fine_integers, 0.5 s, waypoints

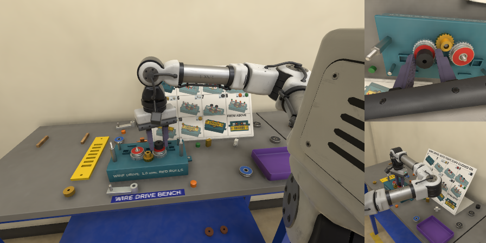R 604 211 89, 0 0 -100, -29 96 0, 34. Base. Camera 143 184 412, 88 -9 -47, -11 -99 -1
60365,21080,8898,-4649,31026,-52,3413,0,0,0

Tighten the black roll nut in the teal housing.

60360,21097,8915,-4654,31020,-55,13,3,-7,-1
